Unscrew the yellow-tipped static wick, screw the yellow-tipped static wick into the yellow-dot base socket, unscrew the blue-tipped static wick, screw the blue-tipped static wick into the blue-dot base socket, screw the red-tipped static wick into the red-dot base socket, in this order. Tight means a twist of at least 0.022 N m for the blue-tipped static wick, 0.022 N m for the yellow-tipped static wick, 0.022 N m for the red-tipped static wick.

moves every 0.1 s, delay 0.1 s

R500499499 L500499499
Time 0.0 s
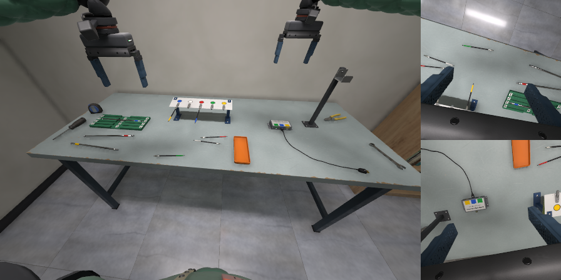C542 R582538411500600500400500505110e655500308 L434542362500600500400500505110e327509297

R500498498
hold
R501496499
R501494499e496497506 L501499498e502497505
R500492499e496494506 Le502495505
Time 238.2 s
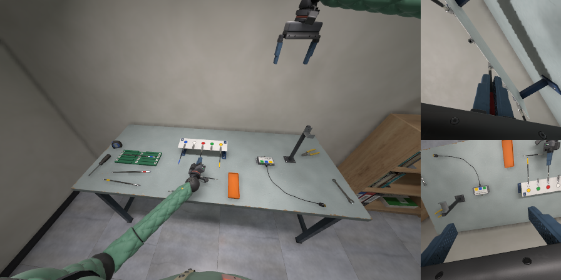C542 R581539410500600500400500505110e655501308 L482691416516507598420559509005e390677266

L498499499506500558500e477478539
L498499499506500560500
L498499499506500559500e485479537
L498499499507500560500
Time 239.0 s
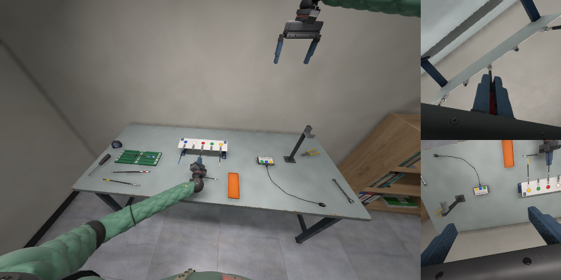C542 R582538410500600500400500505110e655501307 L481691415503504600451413505005e377662290

L498498499506501559500
L498497499506500560500e498482527
L499497499506500560500
L499497499506500559500
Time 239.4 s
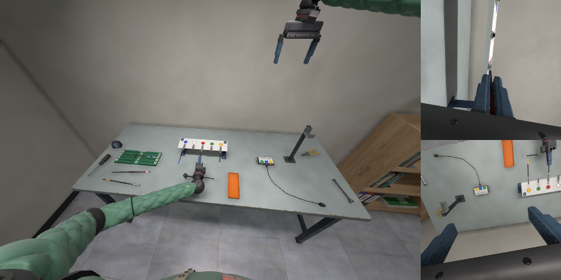C542 R582539410500600500400500505110e655501307 L481690415502497600534406496005e374654300

L500498499506500558500e498482524
L499498499505500559500
L500498499506500560500e497479525
L500498499506500559500
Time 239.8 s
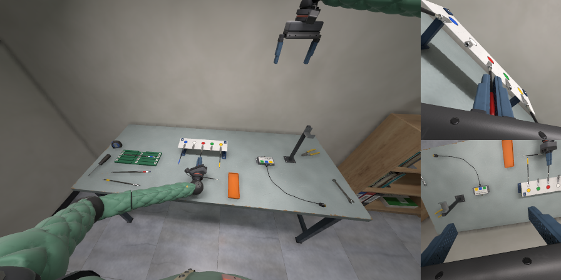C542 R582539410500600500400500505110e655501307 L481690415508491599592463490005e372647308

L500498499505500559500e497479523
L500499499506500560500
L500499499506500558500e499478522
L500499499505499558500
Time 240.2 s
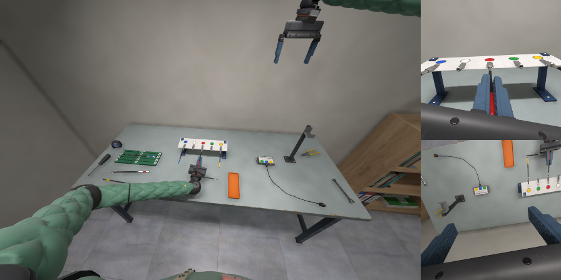C542 R582538410500600500400500505110e655501307 L482690415515491599592537490005e370640314

L500499499505499558500e502476523
L500500499506500559500
L500500499506500559500e505475525
L500500499506500555511
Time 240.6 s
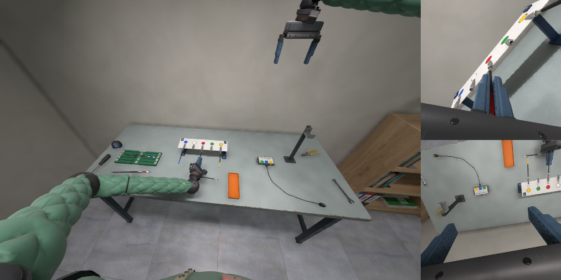C542 R582539410500600500400500505110e655501307 L482691415519498598524597498005e369627325

L499499499504500536500
hold
hold
hold
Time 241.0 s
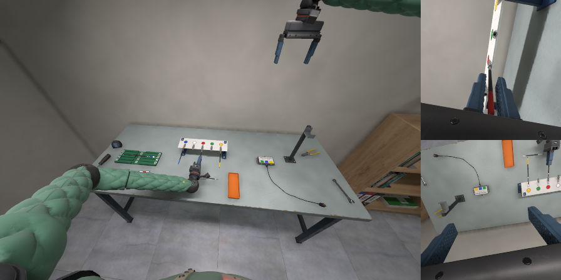C542 R582538410500600500400500505110e655501307 L482691415519500598493600501016e369623328

L500498499500500500500
hold
hold
hold
L499499499
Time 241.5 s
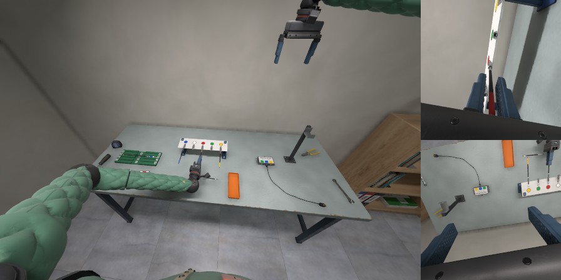C542 R582538410500600500400500505110e655501307 L482690415519500598493600501016e369623328

hold
hold
L498498498
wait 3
L499498500498500476500
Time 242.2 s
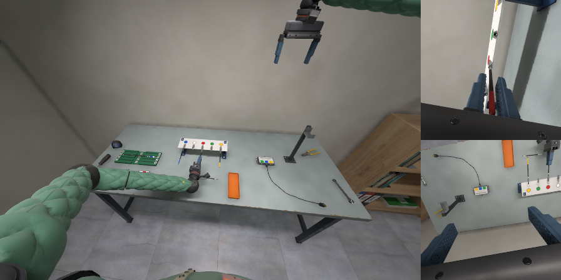C542 R582538410500600500400500505110e655501307 L482690415519500598493600501016e369623328

L499498500495500453500e503521486
L498499498494500442500
L499497499494500441500e505525482
L498498498494500441500
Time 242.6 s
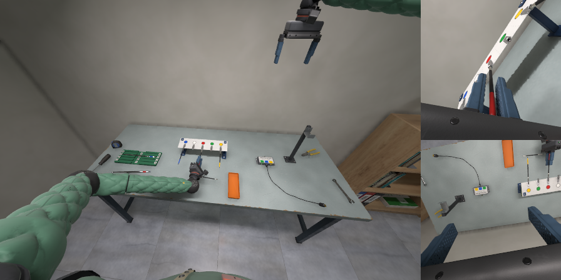C542 R582538410500600500400500505110e655501307 L482690415518496598544590495016e368630323

L498497499495500440500e508525483
L498499498495500441500
L498498499495500442500e511523484
L498499499494500441500
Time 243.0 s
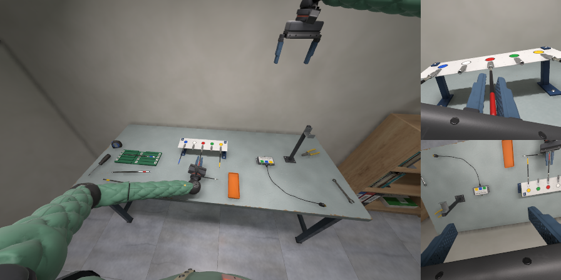C542 R582538410500600500400500505110e655501307 L482690415512491599598516489016e370642312

L498498499494500442500e511521484
L498500499494500440500
L498499499494499440500e511520484
L498500498494499441500
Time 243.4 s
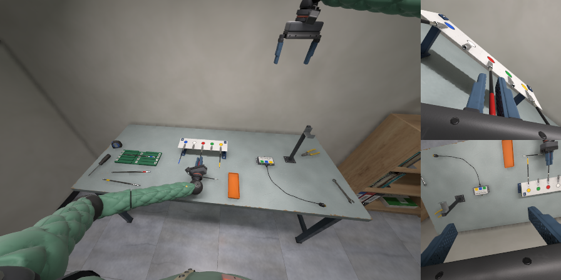C542 R582539410500600500400500505110e655501307 L481690415506493600577437492016e373651304

L498499499495500442500e510518483
L498501499495500441500
L499500499494500442500e509517483
L500500498494500442500
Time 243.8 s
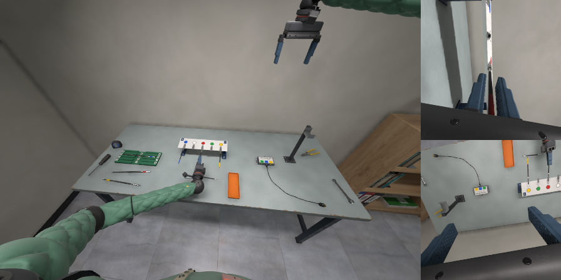C542 R582539410500600500400500505110e655502307 L481691416502499600504400499016e375658295

L500499499494500441500e510516481
L500500498494500441500
L499499499494500442500e510515480
L500500498494500441500
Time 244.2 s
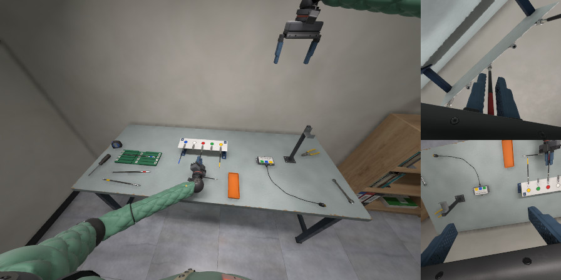C542 R582539410500600500400500505110e655502308 L481691415505506600429430508016e378665285

L501499499494500441500e515518477
L501500498494500440500e518519475
L500498499495500442500
L500498499494500442500e526521471
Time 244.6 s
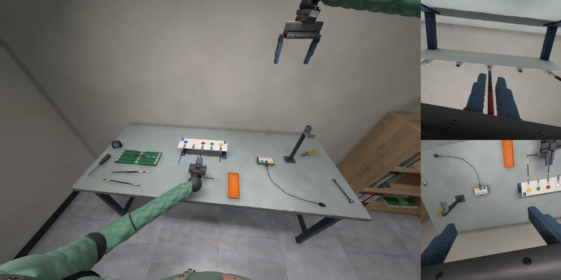C542 R582538410500600500400500505110e655501308 L482691416512509599401509511016e384672273

L500498499495500446484e528519473
L499499499497499464500
L499500498
L498498499500500498500
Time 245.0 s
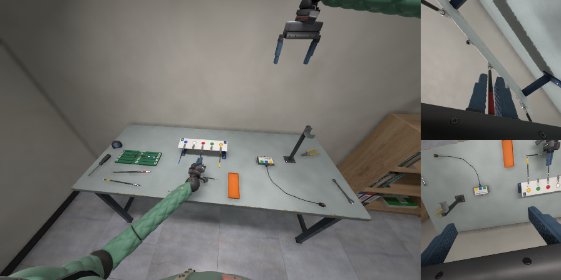C542 R582539410500600500400500505110e655502308 L482691416516507598424564508006e391678265

L498498499501500504500
L498499499503500524500e489491520
L497499499505500545500
L497499500506500558500e477478540
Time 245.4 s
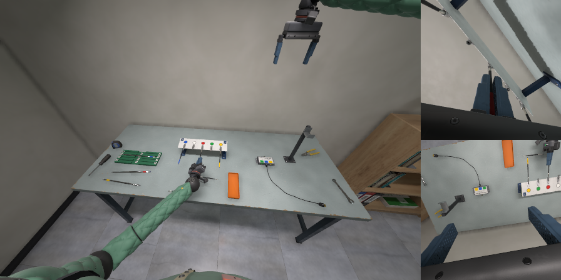C542 R581539410500600500400500505110e655501308 L482691415515508599413548510005e386675270

L497499500507500560500
L497498500506500560500e486479538
L497498499506500559500
L497498499507500560500e492481534
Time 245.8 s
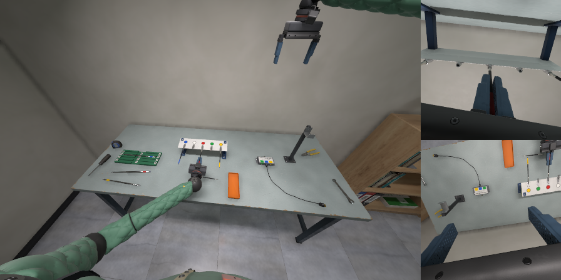C542 R581539410500600500400500505110e655501308 L481691415509509599403477511005e380668280

L497498499507500560500
L498497499506500560500e496482530
L498497499506500559500
L498497499506500560500e498482529
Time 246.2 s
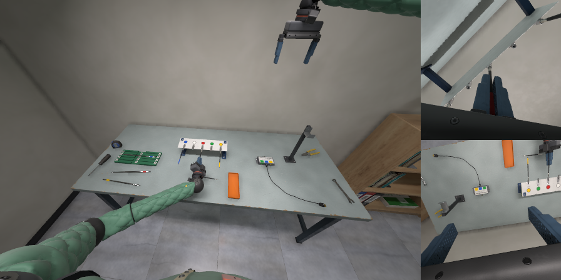C542 R581538410500600500400500505110e655501307 L481691415503504600454411505005e376661291

L498497499506500558500
L499497499506500559500e498482526
L499498499506500560500
L499498499506500559500e498481525
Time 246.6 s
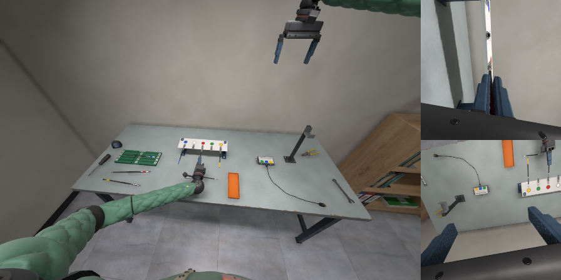C542 R582538410500600500400500505110e655501307 L481690415503496600546411495005e373652303

L499498499506500559500
L500498499505500559500
L500499499506500559500e498479523
L500499499506500560500
